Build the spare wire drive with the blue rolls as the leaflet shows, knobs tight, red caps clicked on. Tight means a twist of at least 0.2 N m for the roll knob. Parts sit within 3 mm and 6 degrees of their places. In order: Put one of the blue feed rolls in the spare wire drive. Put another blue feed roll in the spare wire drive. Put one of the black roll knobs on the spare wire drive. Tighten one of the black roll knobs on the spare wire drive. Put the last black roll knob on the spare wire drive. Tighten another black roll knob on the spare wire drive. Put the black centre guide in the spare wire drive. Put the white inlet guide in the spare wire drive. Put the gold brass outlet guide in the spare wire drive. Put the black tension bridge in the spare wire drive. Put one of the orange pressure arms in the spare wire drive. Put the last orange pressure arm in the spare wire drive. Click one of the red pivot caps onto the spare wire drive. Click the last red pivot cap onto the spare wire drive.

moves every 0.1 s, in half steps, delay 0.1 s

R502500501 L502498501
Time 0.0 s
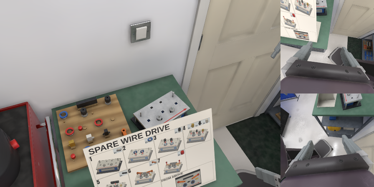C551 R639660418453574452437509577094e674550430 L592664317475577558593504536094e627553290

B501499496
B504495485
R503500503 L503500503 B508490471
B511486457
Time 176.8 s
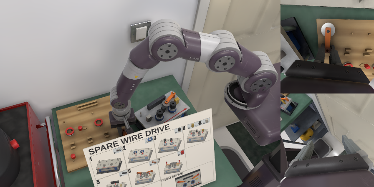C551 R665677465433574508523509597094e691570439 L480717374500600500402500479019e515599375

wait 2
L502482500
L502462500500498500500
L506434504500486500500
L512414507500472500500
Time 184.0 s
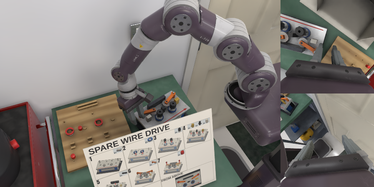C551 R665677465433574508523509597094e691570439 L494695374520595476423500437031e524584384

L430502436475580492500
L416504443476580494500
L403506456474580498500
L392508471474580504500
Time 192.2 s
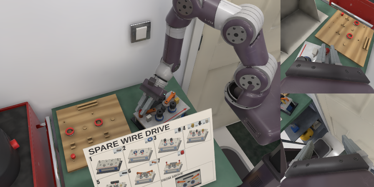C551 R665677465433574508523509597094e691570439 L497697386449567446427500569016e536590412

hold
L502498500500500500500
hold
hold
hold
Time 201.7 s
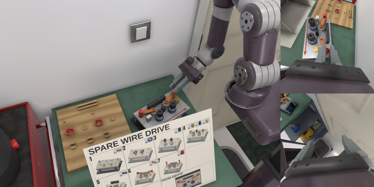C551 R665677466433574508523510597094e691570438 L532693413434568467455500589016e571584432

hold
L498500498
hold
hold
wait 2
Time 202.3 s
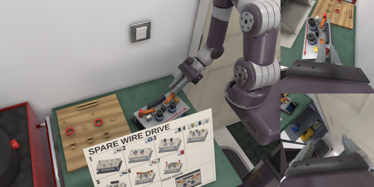C551 R665677466433574508523510597094e691570438 L532693413434568467455500589016e571585432

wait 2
L500502500
L500506500
L500506498
L502506498502502498500
L502506498
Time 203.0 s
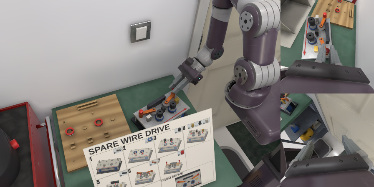C551 R665677466433574508523510597094e691570438 L532694413434568467455500589016e570586432

L500506498
L500506500
L500506500
L500508498
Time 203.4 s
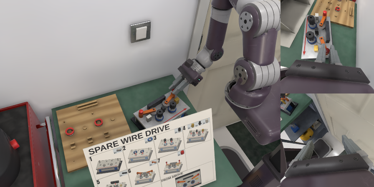C551 R665677465433574508523510597094e691570438 L532696413435569468456500590016e570587433

L500510498500500500500
L500508498
L500506498
L500508498
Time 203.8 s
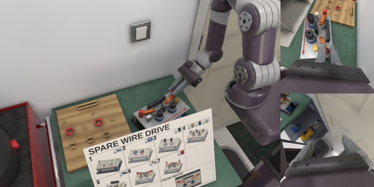C551 R665677466433574508523510597094e691570438 L532697413434568468456500590016e570589434

L500508498
L500508498
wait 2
L500506498
L500502498
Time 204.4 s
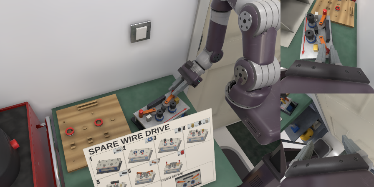C551 R665678465433574508523510597094e691571438 L532697413434568468456500590016e570589434

L500498498
L500496498
hold
L502494498
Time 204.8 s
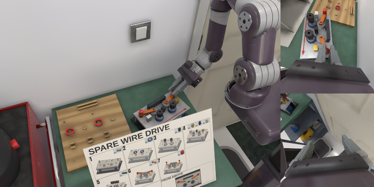C551 R665677466433574508523510597094e691570438 L532698413435569468456500590016e570589433

hold
hold
L502498498500500500500
hold
hold
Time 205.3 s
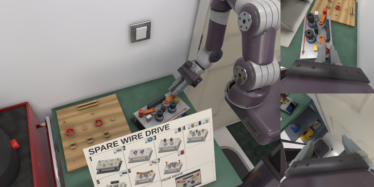C551 R665677466433574508523510597094e691570438 L532698413435569468456500590016e570589433

hold
L500498498
hold
hold
hold
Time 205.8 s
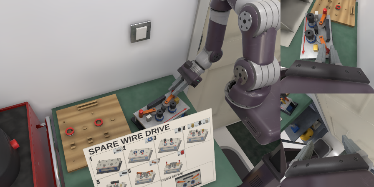C551 R665677466433574508523510597094e691570438 L532698413435569468456500590016e569589433

L500498498500500500510
L500498498500500500509
hold
hold
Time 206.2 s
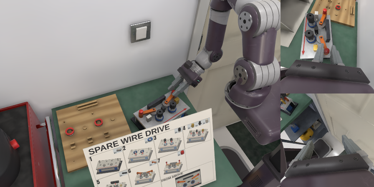C551 R665677466433574508523510597094e691570438 L532697413435569468456500590025e569588433

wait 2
L502480498500500502500
L504458500500502502500
L514434503500512500500
L527416508500526500500
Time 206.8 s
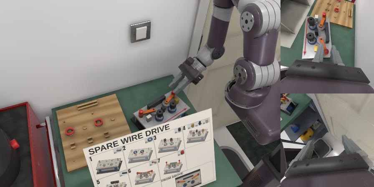C551 R665678466433574508523510597094e691570438 L533691413434569469457500590025e571584431

L547420515500540500500
L561440520498546500540e576444435
Re500500500 L551468517498532502540e557474450
L533490510498514502537
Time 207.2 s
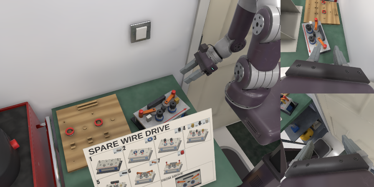C551 R665677465433574508523510597094e691571438 L544676417428568490485499599058e585569417

L514498505500504500500
hold
hold
L500500498
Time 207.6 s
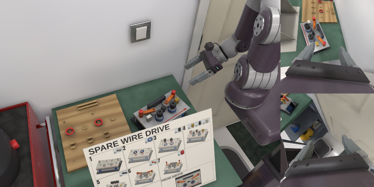C551 R665677466433574508523510597094e691570438 L547676418427568492489499599080e589568414

hold
hold
hold
hold
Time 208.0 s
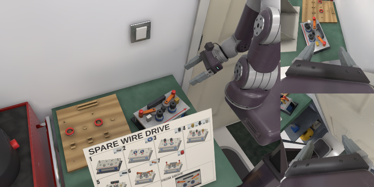C551 R665677465433574508523510597094e691570438 L547676418427568492488499599080e589568414

hold
hold
hold
hold
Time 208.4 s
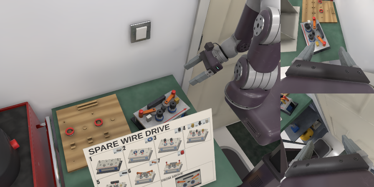C551 R665677465433574508523510597094e691570438 L547676418427568492488499599080e589568414

hold
hold
hold
hold
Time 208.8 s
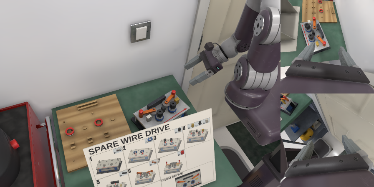C551 R665677465433574508523510597094e691570438 L547676418427568492488499599080e589568414

done
